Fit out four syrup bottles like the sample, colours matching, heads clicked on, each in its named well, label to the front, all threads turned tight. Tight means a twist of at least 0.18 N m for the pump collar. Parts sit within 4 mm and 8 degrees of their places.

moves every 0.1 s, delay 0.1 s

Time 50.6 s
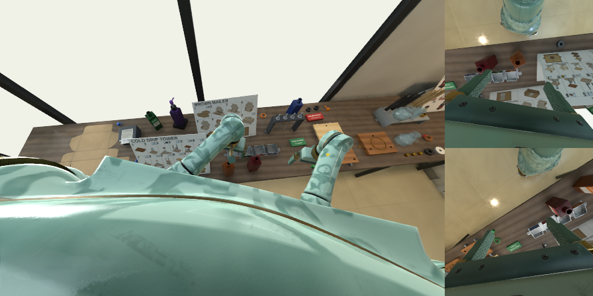C564 R592663308500600501402500521110e558610244 L507659321500600500402500521110e456608269

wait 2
R503499500500497497500
R508499501499493493500
R513498503498489489500
R518496505496485485500
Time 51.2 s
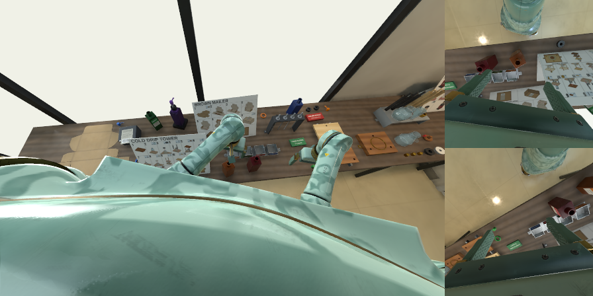C564 R594663308505600500401505516110e558610243 L507659321500600500402500521110e456608269

R523493507495480481500
R526489510494475477500
R528484514492470473500
R528478520490467469500
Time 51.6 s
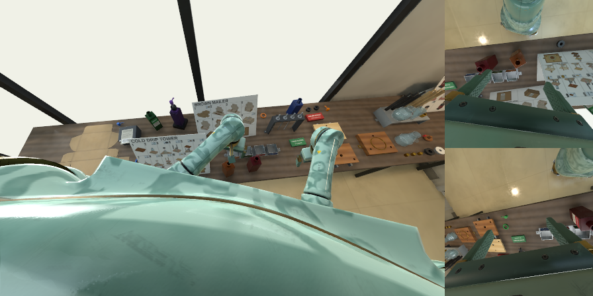C564 R605659312539592499410538479110e563610243 L507659321500600500402500521110e456608269

R525470526488463465500
R518464533485460462500
R508459539482457458500
R493455545479455453500
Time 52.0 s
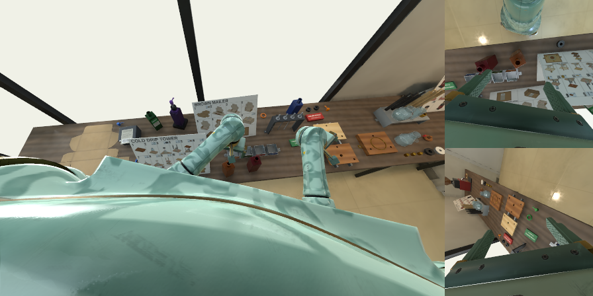C564 R614647323574566515457563435110e567610242 L507659321500600500402500521110e456608269

R473456547477453448500
R451461546476452443500
R428473540475451439500
R405488532476450434500
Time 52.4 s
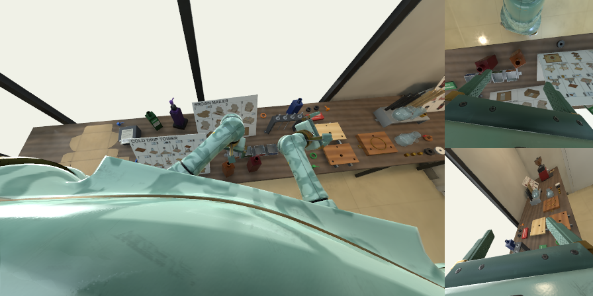C564 R603629343579513560554529421110e574609240 L507659321500600500402500521110e456608269

R392507520479449433500
R395524509482450438500
R413536502484455448500
R436539500485461459500
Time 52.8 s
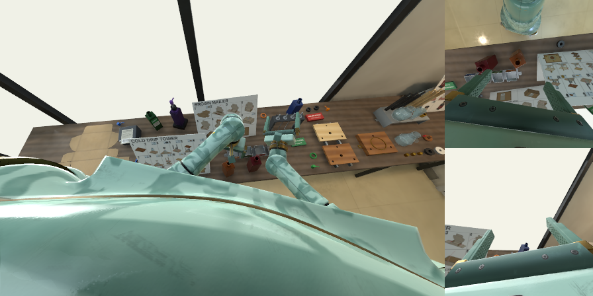C564 R559630352512490599575436484110e583607239 L507659321500600500402500521110e456608269

R456539500485466466500
R472538500484470471500
R484535499483473474500
R495532496483476476500
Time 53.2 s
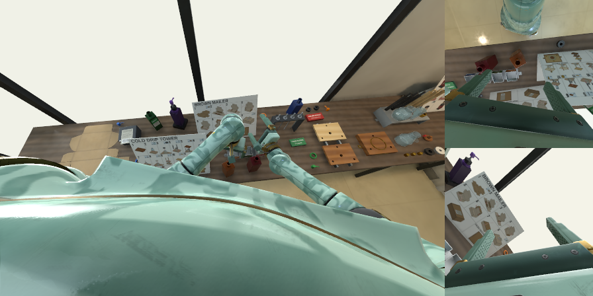C564 R537648352462519590524408530110e590602248 L507659321500600500402500521110e456608269

R505530494483478477500
R514528491483480476500
R522524489483482477500
R529521487483483478500e509485517
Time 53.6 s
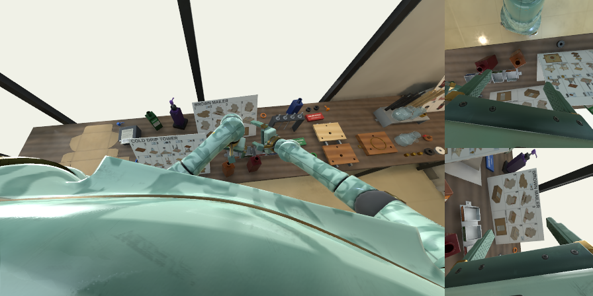C564 R538662349449556565476418552110e595596257 L507659321500600500402500521110e456608269

R533516486484484478500
R537511486485486479500
R539506487486488481500
R539502488486490482500
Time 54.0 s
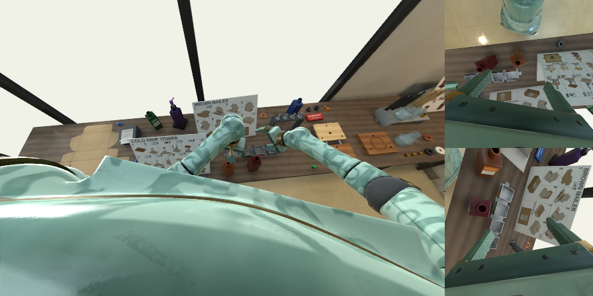C564 R553670343461584537439446558110e599589264 L507659321500600500402500521110e456608269

R539499488487491483500
R537496489488492485500
R533494490489493487500
R529493492491494488500
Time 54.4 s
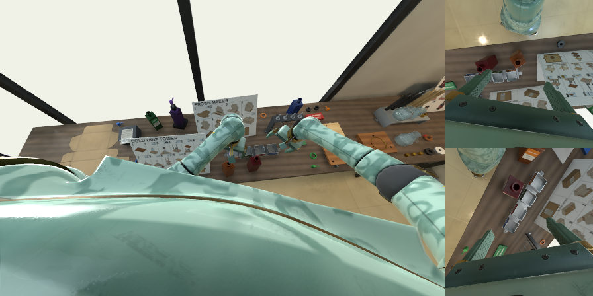C564 R571670338481597516420476556110e602582269 L507659321500600500402500521110e456608269

R526492493493495490500
R521492494494497492500
R516494495495498494500
R511496497496498496500
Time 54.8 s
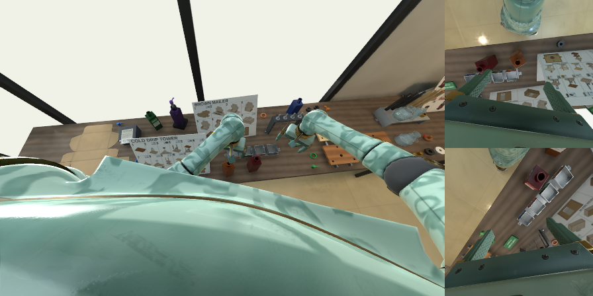C564 R583667335496600504414495551110e604579271 L507659321500600500402500521110e456608269

R506498498498499498500
R501499499
hold
hold
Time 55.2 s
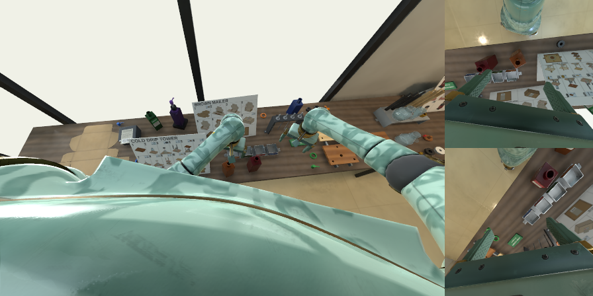C564 R586666334500600500413500550110e604578272 L507659321500600500402500521110e456608269

hold
hold
hold
R499499500
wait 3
L500499501
L499499505501502499500e494499508
L498500512502505498500e484497518
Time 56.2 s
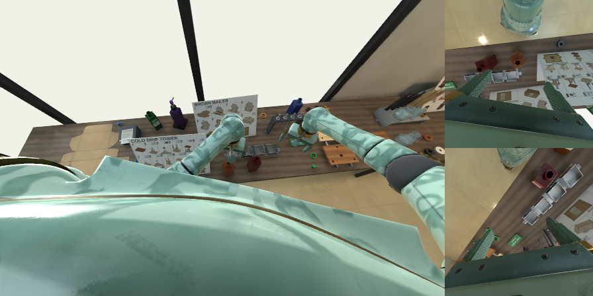C564 R586666334500600500413500550110e604578272 L507659321500600500402500521110e456608269

L493501519503507498500e476494530
L486502525503508498500e468489538
L477503530502508499500e461483544
L464503533500506500500e455475548
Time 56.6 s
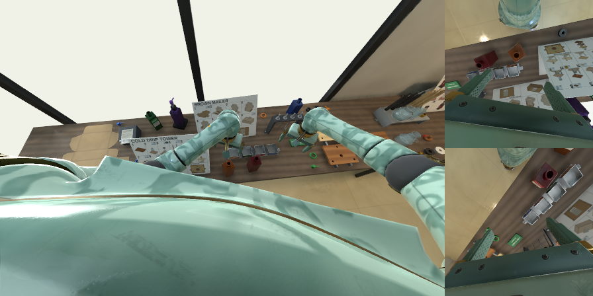C564 R586666334500600500413500550110e604578272 L503659330503600504405501532110e442604286

L452502534498502501500e452468545
L442500535497498501500e452463539
L438496533497494501500e455461531
L440493528498492501500e460463523
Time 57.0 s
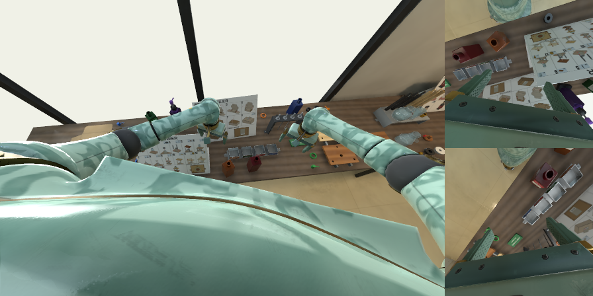C564 R586666334500600500413500550110e604578272 L484660344501600503406500534110e426593300

L449492522498492501500e468469515
L463493515499493501500e479478509
L479495509499495501500e488487504
L492498503
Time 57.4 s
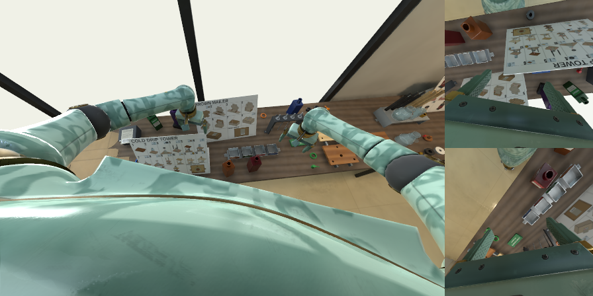C564 R586666334500600500413500550110e604578272 L462657354500600500403500523110e412579307

L499499500500500500500
hold
hold
L500500499
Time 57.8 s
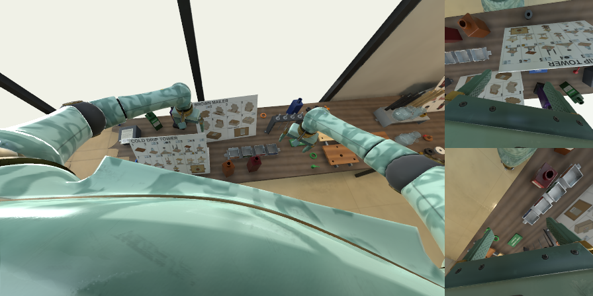C564 R586666334500600500413500550110e604578272 L460656355500600500402500522110e410578307

hold
L501500499
hold
hold
L500499499
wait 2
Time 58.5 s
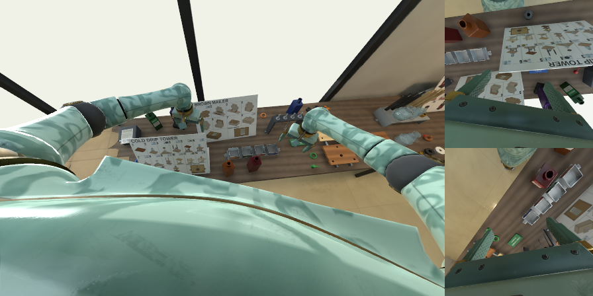C564 R586666334500600500413500550110e604578272 L460656354500600500402500522110e410578307

Re500504498
hold
R500499499e503504499 Le497503501
Re505503500
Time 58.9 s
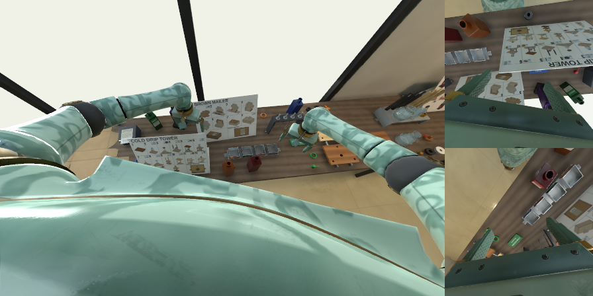C564 R586665334500600500413500550110e604578272 L460655354500600500402500522110e410578307

Re505504500 Le497505501
Re504505500 Le497504501
Re504506499 Le496505501
R500499500e505506499 Le496506502
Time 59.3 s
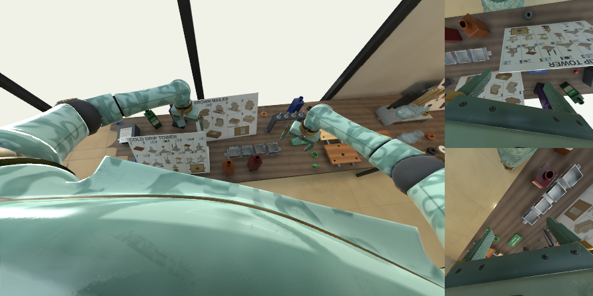C564 R586661334500600500413500550110e606576271 L460652354500600500402500522110e409576308

Re506506500 Le496507502
Re506507500 Le496507502
Re506508499 Le496507502
R500499500e506508499 L500499500e496508502
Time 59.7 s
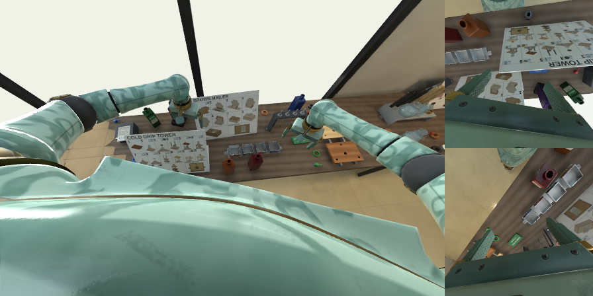C564 R586655334500600500413500550110e608573271 L460646354500600500402500522110e407573308

Re506508500 Le496509502
Re506509499 Le496509502
Re506510499 Le496509502
Re506510500 Le496510503
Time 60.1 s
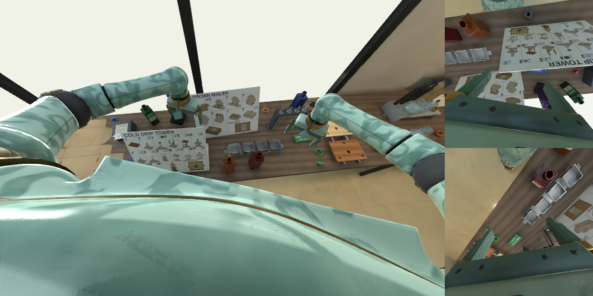C564 R586647334500600500413500550110e612570270 L460638354500600500402500522110e405570309

Re507510500 Le496510503
Re506510500 L499499500e496510503
R500499500e506510500 Le496510503
Re506510500 Le497510503
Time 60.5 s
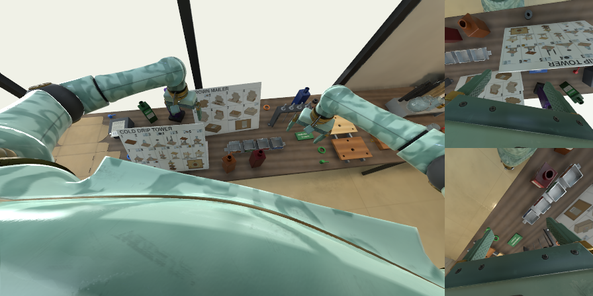C564 R586640334500600500413500550110e614566270 L460630354500600500402500522110e403566310

Re505510500 Le497510503
Re505510501 Le497510503
Re505510501 Le497510504
Re505511501 Le498510504
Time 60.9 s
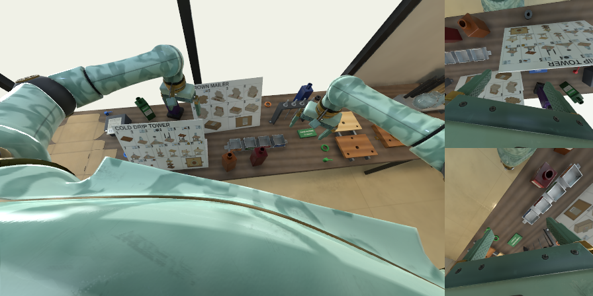C564 R586631334500600500413500550110e617562270 L460622354500600500402500522110e401562311

Re505511501 Le498510504
Re505511501 Le498511504
Re505511501 Le498511504
Re504511501 Le499511504
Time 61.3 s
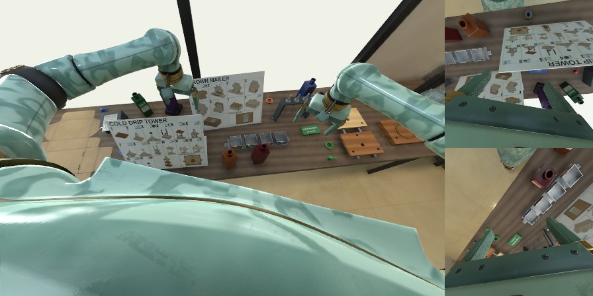C564 R586622333500600500413500550110e619557269 L460612353500600500402500522110e400557312

Re504510502 L500500500e499509504
Re504510502 Le499509504
Re504510502 Le499510504
R500499500e504510502 Le499510504
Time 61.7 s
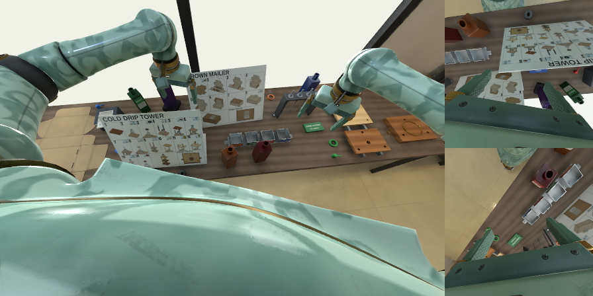C564 R585612332500600500413500550110e620553269 L460603352500600500402500522110e399552313

Re503511502 L500500500e499510504
Re503510502 Le500509504
Re503509502 Le500508504
Re503509502 Le500508504
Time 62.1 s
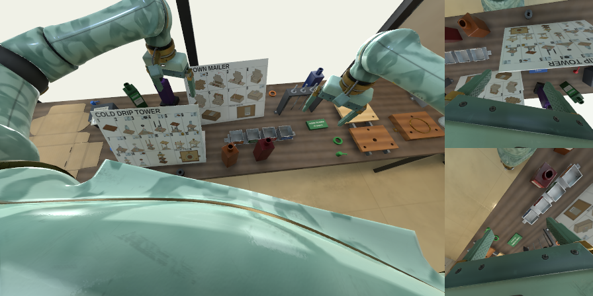C564 R585603331500600500413500550110e622548269 L459594351500600500402500522110e398548314

Re503509502 Le500508504
Re503509502 Le500508504
Re503509503 L499500500e500508504
Re503509503 Le500508504
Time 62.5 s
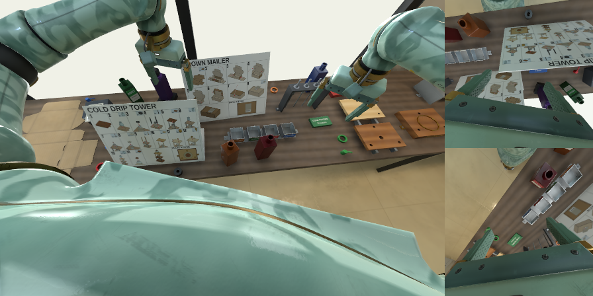C564 R585595330500600500413500550110e623544268 L459585350500600500402500522110e397542314

Re503509503 Le500508504
Re503510503 Le501508505
Re502510503 Le501509505
Re502509503 Le501508504
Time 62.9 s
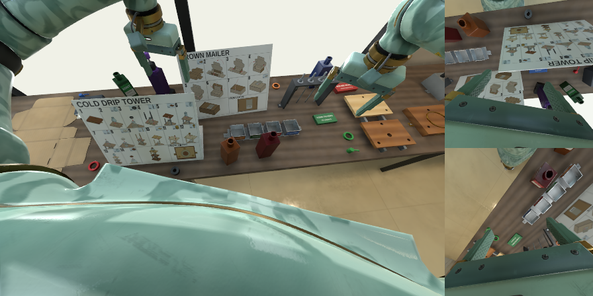C564 R584584327500600500413500550110e624538267 L458574347500600500402500522110e397536314

Re502508503 L500500500e501507504
Re502508503 Le501506504
Re501507503 Le501506503
Re501506502 Le501505503
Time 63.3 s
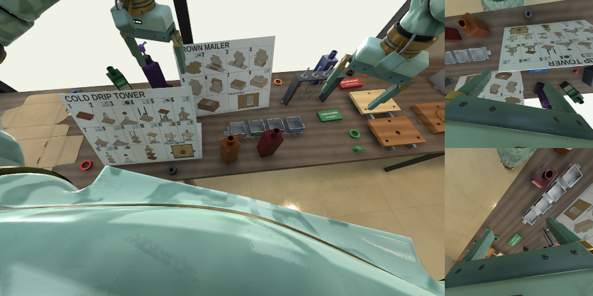C564 R584576325500600500413500550110e624533266 L458567345500600500402500522110e396531313

Re501505502 Le501504503
R500501499e501506502 Le501505503
Re501505502 L500500500500499501500e501504502
Re501504502 Le501504502
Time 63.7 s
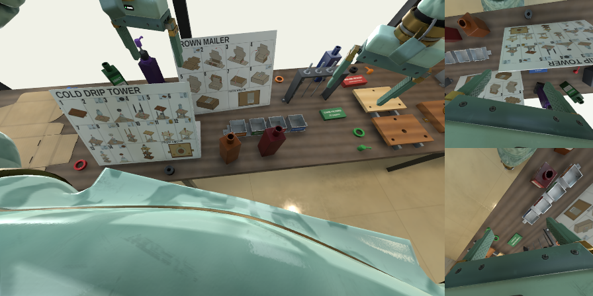C564 R584571324500600500413500550110e624530266 L458561344500600500402500522110e396528312

R500501499 L500500500500500500500
Re500503501 Le500503501
Re500504501 Le500503502
L500501499
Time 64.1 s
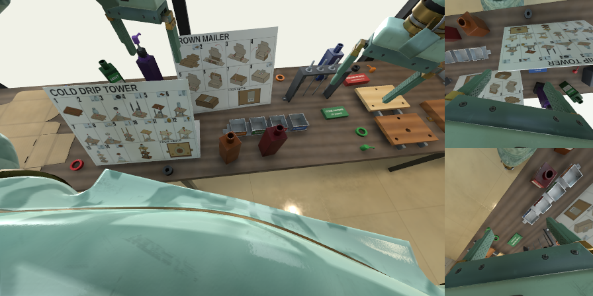C564 R583567323500600500413500550110e624528265 L457558343500600500402500522110e396525312

Re500502501 Le500502501
hold
hold
hold
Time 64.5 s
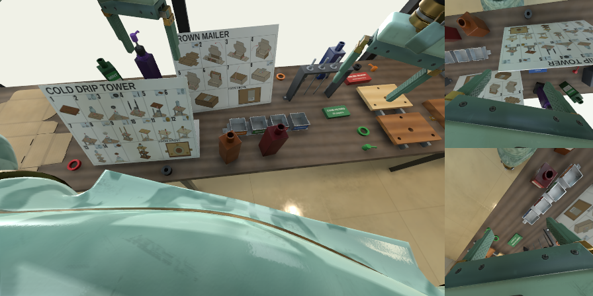C564 R583566322500600500413500550110e624527265 L457556342500600500402500522110e396525312

hold
B499502497
B497508487
B493517472
B490526458
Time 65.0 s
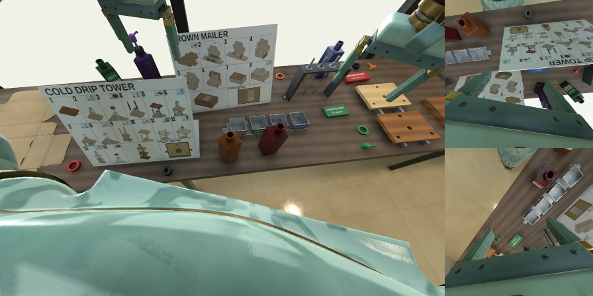C564 R583566322500600500413500550110e624527265 L457556342500600500402500522110e396525311

B487533447
B485538439
B485540435
B485541435
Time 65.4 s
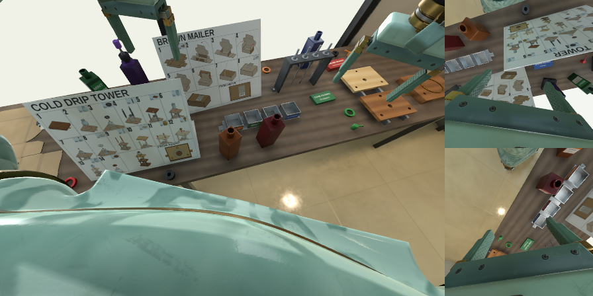C564 R583566322500600500413500550110e624527265 L457556342500600500402500522110e396525312

B486538440
B488532448
B491525459
B494516473
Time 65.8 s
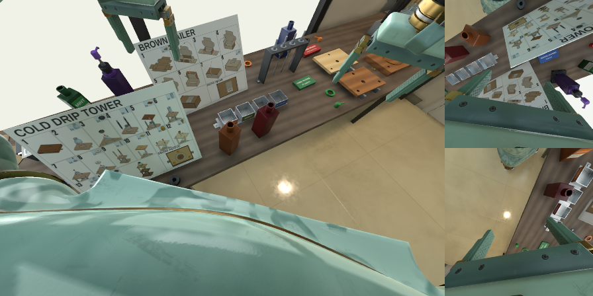C564 R583566322500600500413500550110e625528265 L457556342500600500402500522110e397525312

B497507489
hold
hold
hold
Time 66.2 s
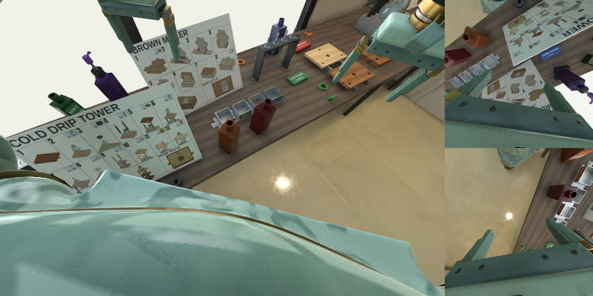C564 R583566322500600500413500550110e624528265 L457556342500600500402500522110e396525312

hold
R489499505500485500500 L482500501500501500500e487496490
R479500510500471500500 L465500502
R474500512500466500500 L455500504500502500500
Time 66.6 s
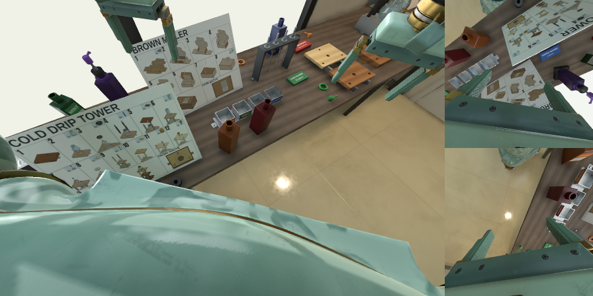C564 R581566323500600500409500541110e623528267 L454556342500600500403500522110e393524310

R475499512500466500500 L451500504500502500500
R477500512500466500500 L450500503500502500500
R477501511501466500500e482512519 L450500503500502500500
R476503511501466500500e481511519 L450500504500502500500
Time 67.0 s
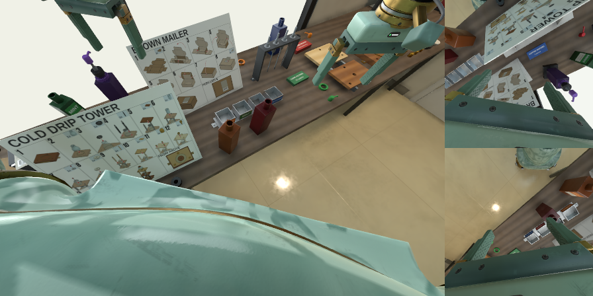C564 R571566328500600499401500490110e616531276 L433556344500600500403500525110e382526299

R476504512500466500470e481506517 L450501504500502500500
R477505512500466500500e481504516 L450503504500502501500
R477505511500466500500e481506515 L450504504500502501470
R478508511501466500500e480510515 L450505504
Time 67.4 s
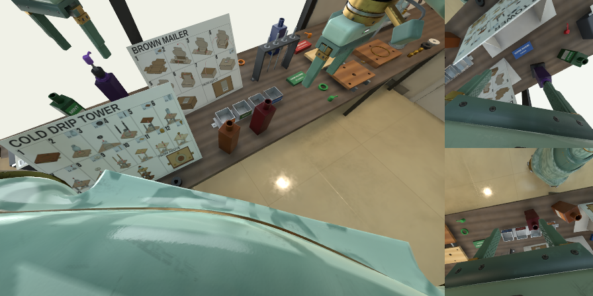C564 R559568334500600499423499436080e605535285 L408558346501600500404501529105e373530287

R478510511501466500500e481509513 L450506505501502500500
R479512510500466500500e480512512 L450508504501502500500
R480514509500466500500e481513510 L451510503500502501500
R482516509501466500500e482516508 L452512504500502501500
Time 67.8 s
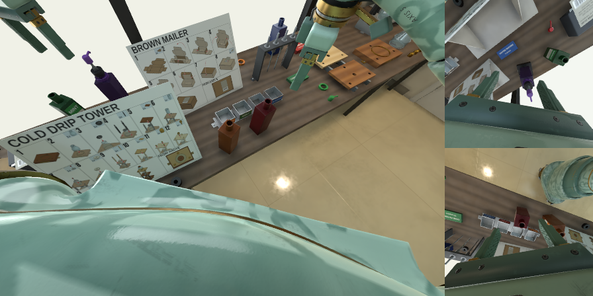C564 R549573339500600499466499406080e596540291 L386561347501600501405501532080e370531281

R484519508501465500500 L452514505
R486521507500465500500e484521504 L454518504501502500500
R488523506500466500500e486521502 L455521504
R491524504501466500500e489522500 L458526504501502501500
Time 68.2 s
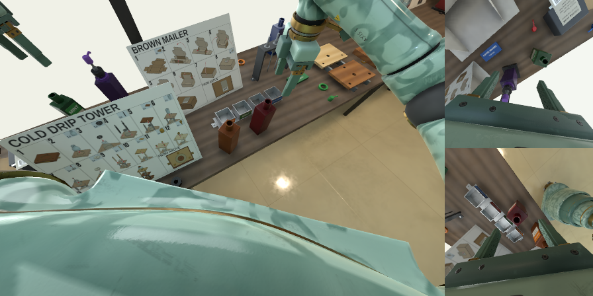C564 R543580342501600499513499401080e590547293 L367567349501600500406501534080e369532279

R494525503501467500500e491522498 L463532504501502501500
R496527502500475500500 L469538503501502501500
R497527500500485500500 L476541502
R498517500501493500500 L485539502500501501500
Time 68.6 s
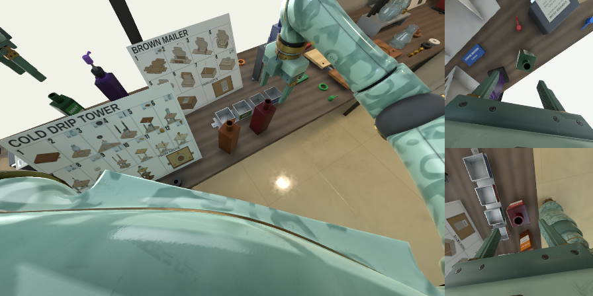C564 R540592344501600499556499417080e585557292 L350581350501600501407501537080e370534281

L493534502
R501500499500500500500 L498520501
R501499499 L501506500501500500500
hold
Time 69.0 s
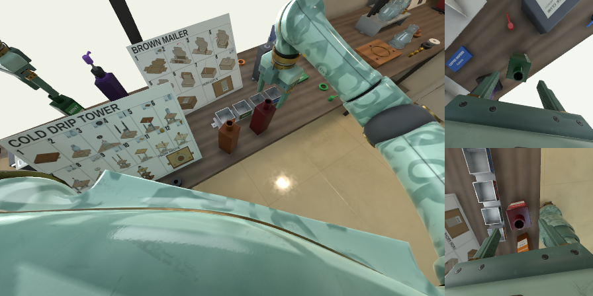C564 R539596344501600500561499421080e584560291 L346595351501600501407500538080e371538283

hold
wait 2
L500499500
R501499499 L501499501
hold
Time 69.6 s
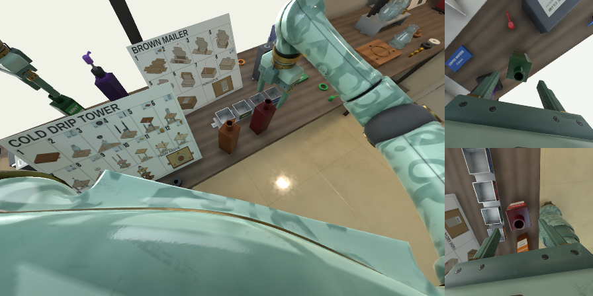C564 R539596344501600500561499421080e584560291 L346595351501600501407500537080e371538283

hold
hold
R500516500 L500516498
R500532500 L500532498
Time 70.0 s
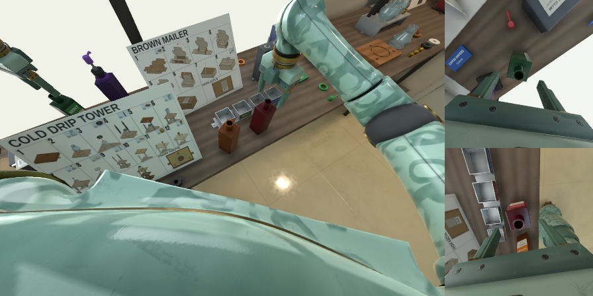C564 R540596344501600500561499421080e585560291 L346595351501600501407500538080e371538283

R500536500 L499535499
R500531500 L499530499
R500521499 L500520499
R500511499 L500511499
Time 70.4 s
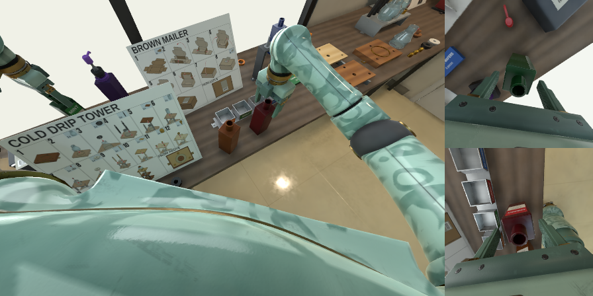C564 R540612344501600499561499421080e581571287 L346611351501600501407500538080e372542285

R500505499 L500504499
hold
hold
R501499500500500500470 L500499500500500500470
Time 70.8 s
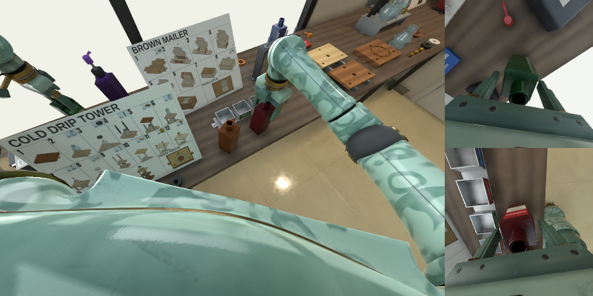C564 R539614344501600500561499421080e581572287 L346613351501600501407500537080e372543285

hold
hold
hold
hold
